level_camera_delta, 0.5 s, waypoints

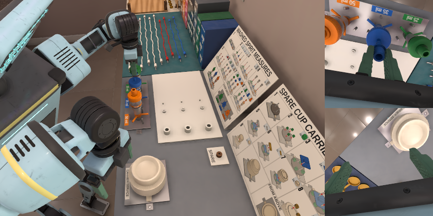R -138 518 279, 0 100 0, 41 0 91, 110. L -144 566 784, 0 100 1, -9 -1 100, 20. Base. Camera 755, -3 71 70, 100 4 0

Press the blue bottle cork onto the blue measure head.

R500500500 L496501498500500501480
